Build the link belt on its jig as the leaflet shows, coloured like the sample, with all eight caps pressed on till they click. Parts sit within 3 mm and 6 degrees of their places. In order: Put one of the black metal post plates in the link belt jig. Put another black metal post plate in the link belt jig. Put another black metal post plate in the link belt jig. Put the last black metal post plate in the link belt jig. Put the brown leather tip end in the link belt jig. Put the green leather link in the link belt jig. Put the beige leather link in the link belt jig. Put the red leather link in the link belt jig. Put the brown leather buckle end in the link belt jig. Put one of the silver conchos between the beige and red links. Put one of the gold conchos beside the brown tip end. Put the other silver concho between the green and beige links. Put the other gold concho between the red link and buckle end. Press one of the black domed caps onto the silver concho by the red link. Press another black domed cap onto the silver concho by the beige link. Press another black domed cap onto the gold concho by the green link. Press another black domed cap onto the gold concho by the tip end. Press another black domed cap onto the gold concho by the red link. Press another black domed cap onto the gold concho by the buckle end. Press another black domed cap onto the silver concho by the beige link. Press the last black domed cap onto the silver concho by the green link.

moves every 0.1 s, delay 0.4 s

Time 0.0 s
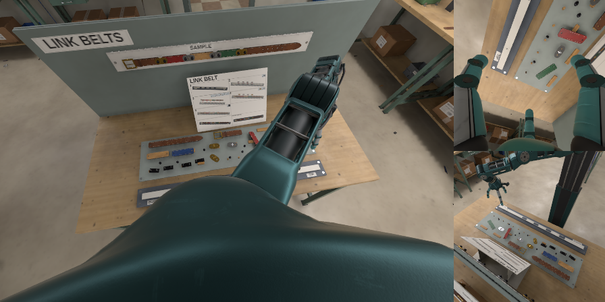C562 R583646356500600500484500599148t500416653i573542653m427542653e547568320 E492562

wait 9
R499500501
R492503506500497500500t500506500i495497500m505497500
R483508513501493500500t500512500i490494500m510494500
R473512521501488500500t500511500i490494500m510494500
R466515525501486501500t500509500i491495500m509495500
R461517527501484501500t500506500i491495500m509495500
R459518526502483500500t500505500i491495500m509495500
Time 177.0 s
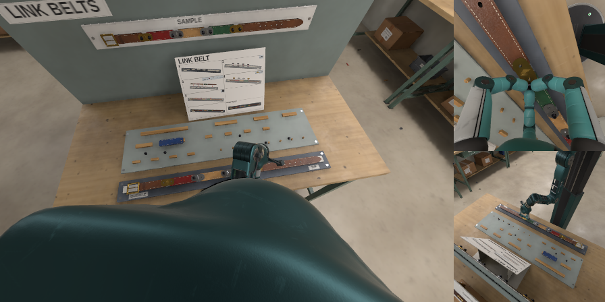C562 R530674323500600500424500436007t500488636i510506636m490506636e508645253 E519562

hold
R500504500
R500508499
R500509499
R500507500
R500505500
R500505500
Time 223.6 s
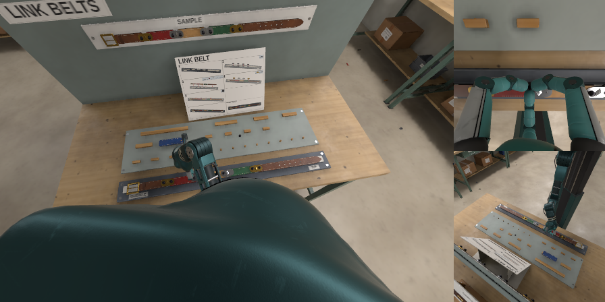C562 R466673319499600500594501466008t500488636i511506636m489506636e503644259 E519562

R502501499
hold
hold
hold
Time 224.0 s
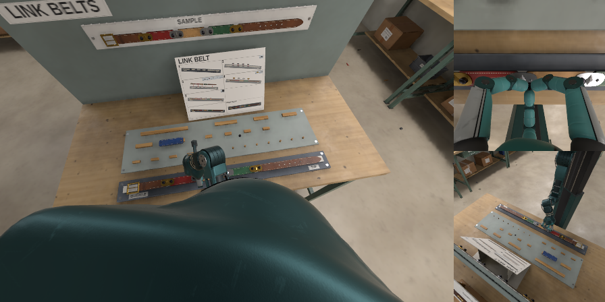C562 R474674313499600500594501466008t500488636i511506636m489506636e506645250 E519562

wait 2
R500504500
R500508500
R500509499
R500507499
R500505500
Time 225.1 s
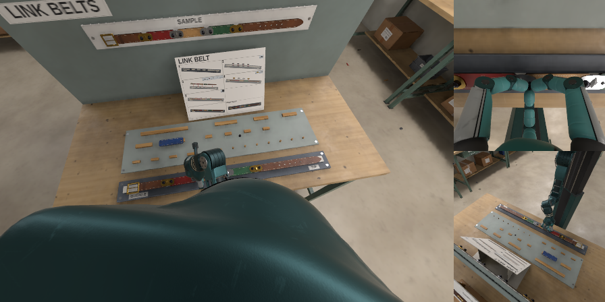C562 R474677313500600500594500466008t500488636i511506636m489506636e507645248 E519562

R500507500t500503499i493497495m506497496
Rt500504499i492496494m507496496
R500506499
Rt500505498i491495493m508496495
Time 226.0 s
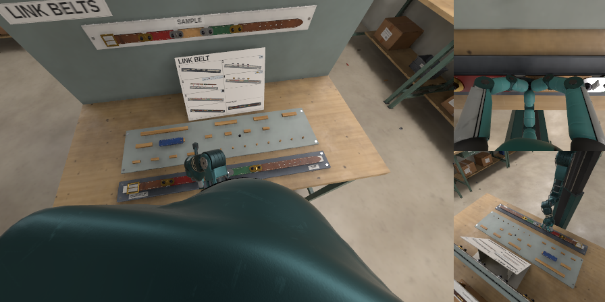C562 R474679313499600501594501466008t500488635i511506636m489506635e507645248 E519562

R500499499t500497500i502501500m498501500
R500496500
R500493500t500499500
R500490500t500499501i501501501m499501501
R501490501500501500500t500499501
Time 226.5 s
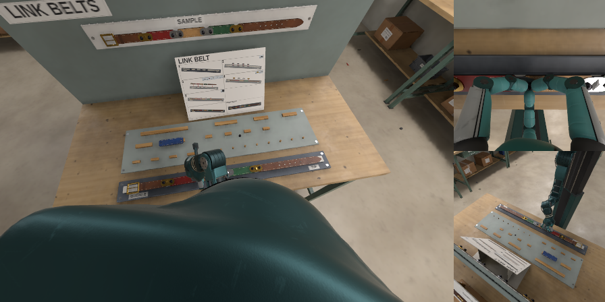C562 R475678313500600500594500466009t500487635i512507636m489507635e507645247 E519562

R507491509500503500500t500499501m499501501
R514494518500505500500
R522497529500507500500
R528499537500509499500t500499500
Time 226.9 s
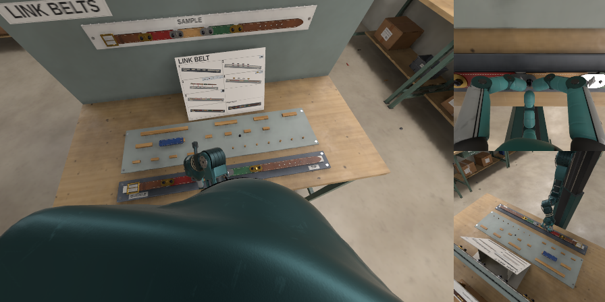C562 R474675313500600500594500466013t500485636i513507636m487507635e507645248 E519562

R533500543500511499500
R535500544500512500500
R535500545500512500500
R534499544501512499500
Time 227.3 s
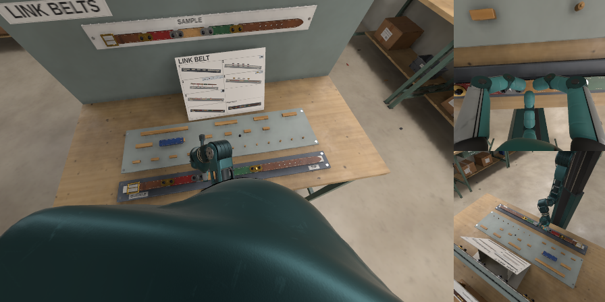C562 R481673322499600500591501458014t500484636i513508637m486508636e506645254 E519562

R534499544501512499500
R535500545501512499500
R535500545501512500500
R534501543501511500500
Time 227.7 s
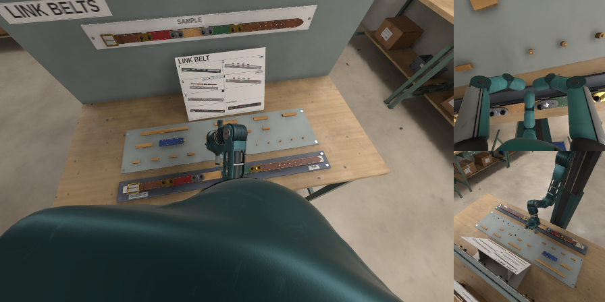C562 R495673340499600499583500444015t500484636i513508637m486508636e507642268 E519562

R529505537501510500500
R522510529500508499500
R514510518500505499500
R507507510501503499500
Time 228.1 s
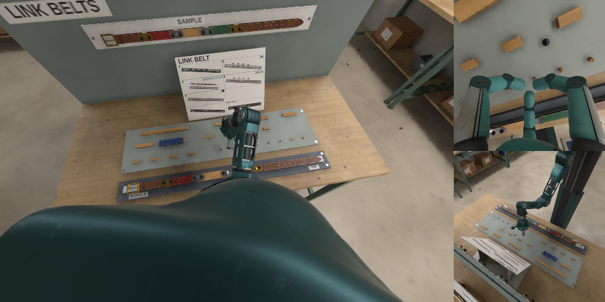C562 R509673358499600500572500430015t500484636i513508637m486508636e512637283 E519562

R503504504
hold
hold
R500500500
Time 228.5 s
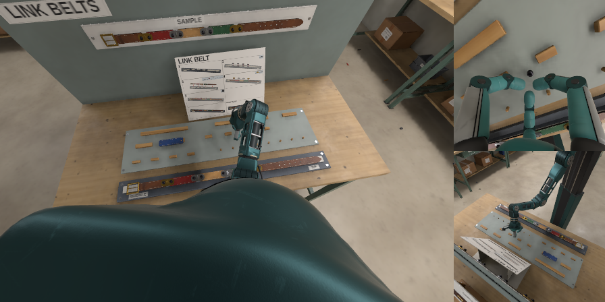C562 R517677369500600499565499424015t500484636i513508637m486508636e516632292 E519562

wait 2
R500506500
R500512500
R500515500
R500514500t500502500i499500500m501499500
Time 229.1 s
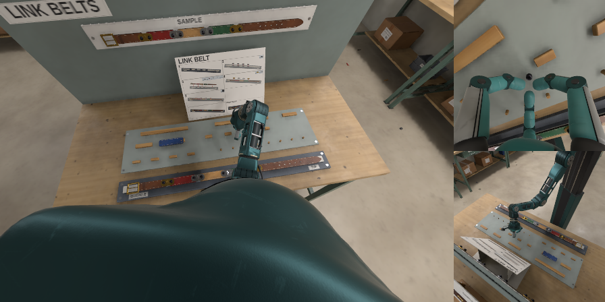C562 R518677370500600500564500423015t500484636i513508637m486508636e516631293 E519562

R500511500t500502499i497498498m502499499
R500508500t500502500i499500500m501500500
hold
Rt500500501m500500501
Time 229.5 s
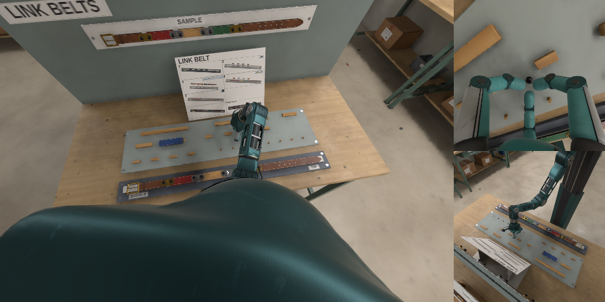C562 R518681370500600500564500423015t500484636i513508637m486508636e516632292 E519562

hold
Ri496498500m504498500
hold
Ri498499500m504498500
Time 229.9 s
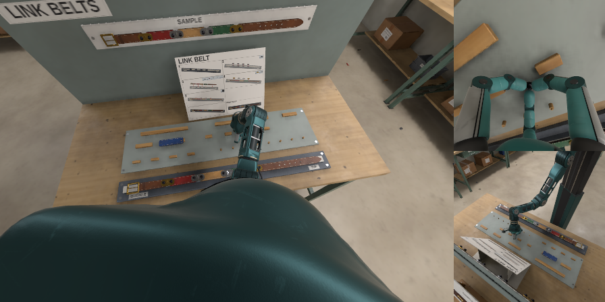C562 R518685370500600500564500423012t500486636i512507636m488507636e516632292 E519562

Rm501500500
Rt500504498i496498497m503498497
Rt500506496i492495494m507496494
Ri493496495m506497496
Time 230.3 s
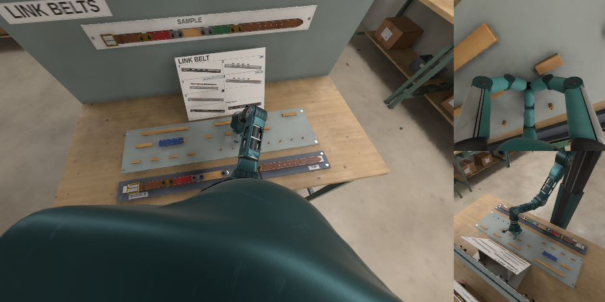C562 R518685370500600500564500423009t500485637i510506637m490506636e516632292 E519562

Rt500504497i494496496m505497496
Rt500505497m506497495
Ri493496495
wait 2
R500497500
R500493500
R500490500
R500488499
R499483496
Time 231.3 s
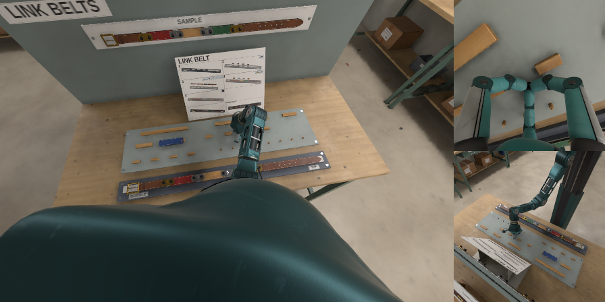C562 R518685370500600500564500423007t500486636i510506636m491505636e516632292 E519562

R498479490
R494481478
R491486465m507496495
R489493454t500506496i492495494m508495494
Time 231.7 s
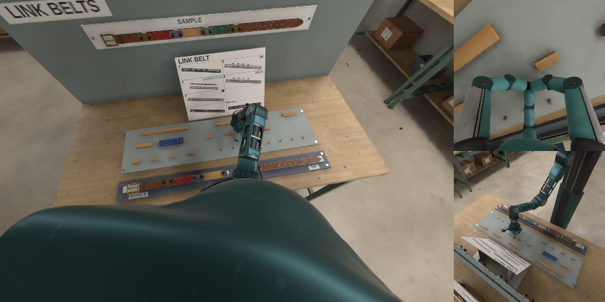C562 R518681370500600500564500423007t500486636i510506636m491505636e516632292 E519562

R489497450t500507495i491494493m509495493
R488500448
R488501448
R487502447
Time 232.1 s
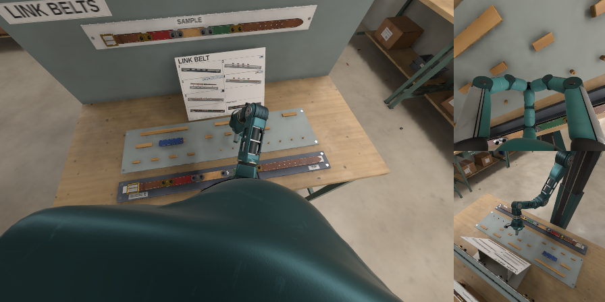C562 R516674361500600501564500423007t500486636i510506636m491505636e515635285 E519562

R488501449
R490502456
R492503465
R494503476
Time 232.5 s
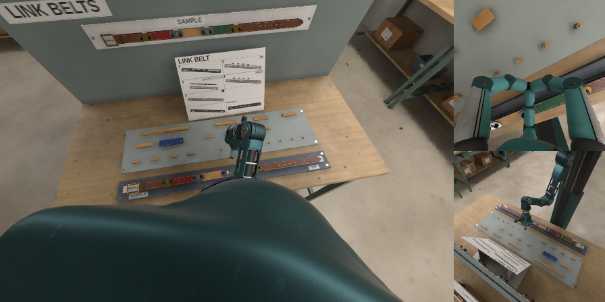C562 R512673341500600501564500423007t500486636i510506636m491505636e511642268 E519562

R497502486t500505497i493496495m507496495
R499502494
hold
R500500500
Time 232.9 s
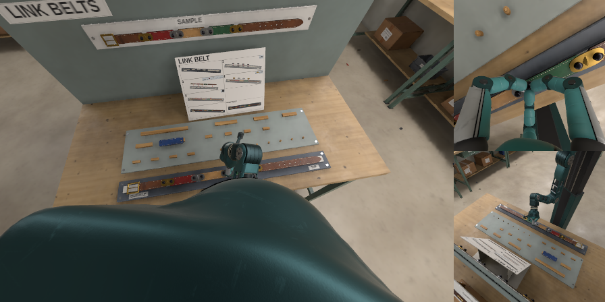C562 R507673322500600501564500423007t500486636i510506636m491505636e508645250 E519562

hold
hold
hold
hold
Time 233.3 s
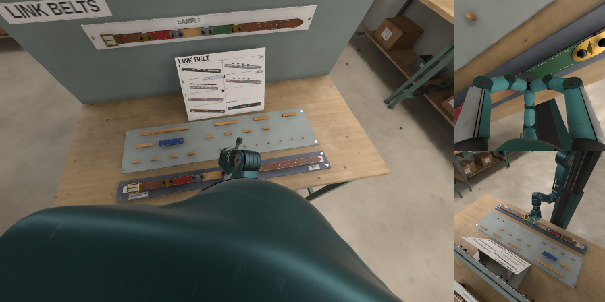C562 R507674318500600500564500423007t500486636i510506636m491505636e507645246 E519562

R500504500
R500509499
R500509499
R500507500
R500505500
R500505500
R500505500
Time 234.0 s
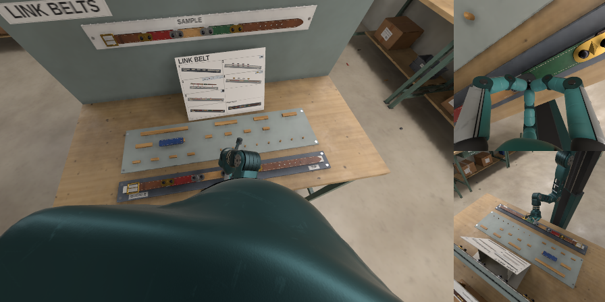C562 R507676318500600500564500423007t500486636i510506636m491505636e507645245 E519562

R499504500i493495495m507496494
R499505500t500506496i492495494m508495493
R499507500t500507496i491494494m509495493
Ri491494493m510494492
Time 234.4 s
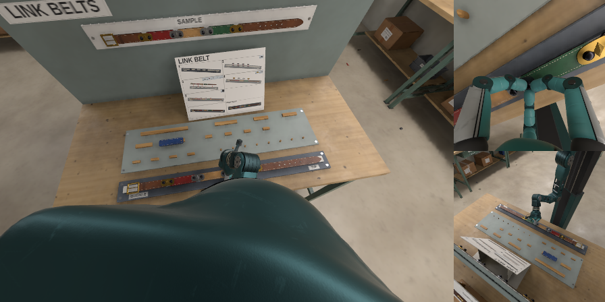C562 R507678318500600500564500423007t500486636i510506636m491505636e506645244 E519562

Rt500507496i491494494
Ri491494494
hold
Rt500505497i493495496m507496495
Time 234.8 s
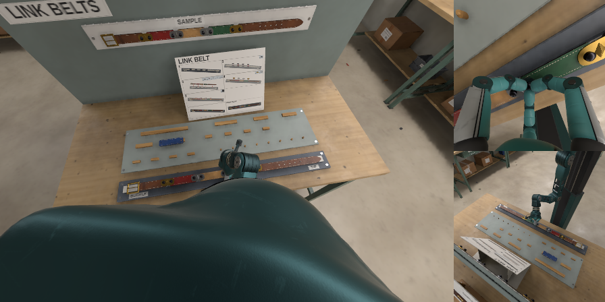C562 R507679319500600501564500423007t500486636i510506636m490506635e506645244 E519562

R499503499t500502499i497498498m503498498
R499501499t500499500i501500500m499500500
R499500500t500498500m499501500
R499498500t500498500i502501500m498501500
R499496500t500498500m498501500
R500493500t500499500
R500490500t500501500i502501500m498501500
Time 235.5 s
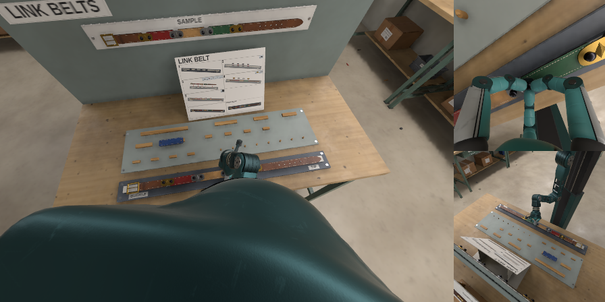C562 R507679318500600500564500423008t500486636i510506636m491505635e506645244 E519562

R500488500t500498501i503502501m496502501
R500484500t500493501i508505501m491505501
R500479500t500486502i512507501m487507501
R500476500t500485501i514508501m486508501
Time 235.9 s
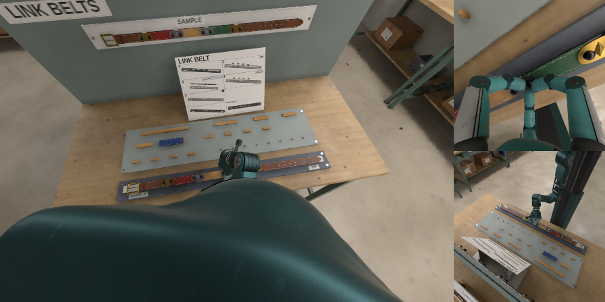C562 R506677318500600500564500423012t500484636i512507636m489507635e506645245 E519562

R500476500t500490501m490506502
R501476500m495503501
R501476500
R500478500
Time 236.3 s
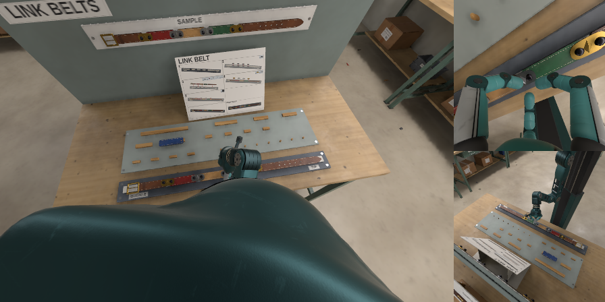C562 R506671318500600500564500423028t500477637i519511637m481511636e507645248 E519562

R500482500
R500487500
R500491500
hold
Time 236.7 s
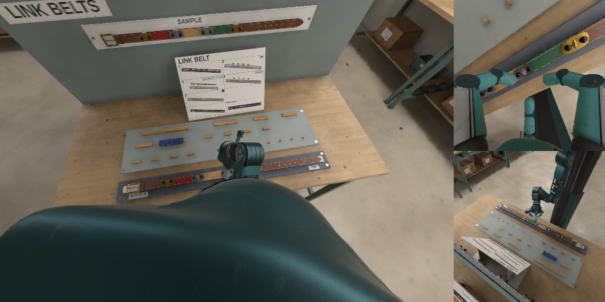C562 R507661318500600501564500423050t500467638i529517637m472516638e508645254 E519562

hold
hold
hold
hold
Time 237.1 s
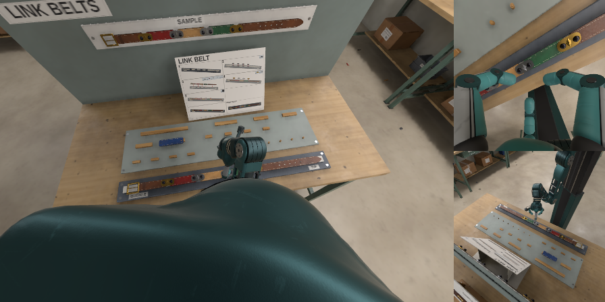C562 R507655318500600500564500423050t500467638i529517638m471516638e509644259 E519562

hold
hold
hold
hold
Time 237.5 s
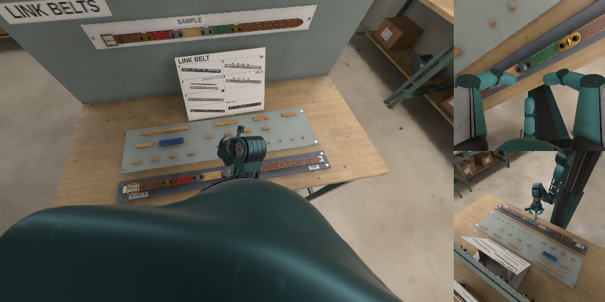C562 R507654318500600500564500423050t500467638i529517638m471516638e509644259 E519562

hold
hold
hold
hold
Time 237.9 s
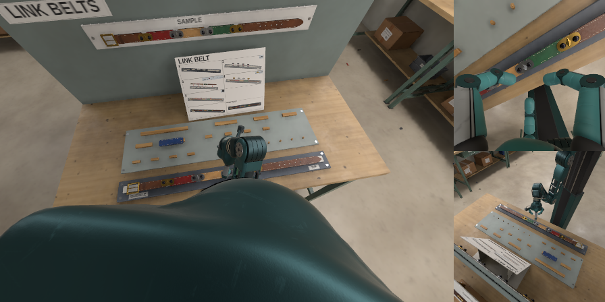C562 R507654318500600500564500423050t500467638i529517638m471516638e509644259 E519562

done
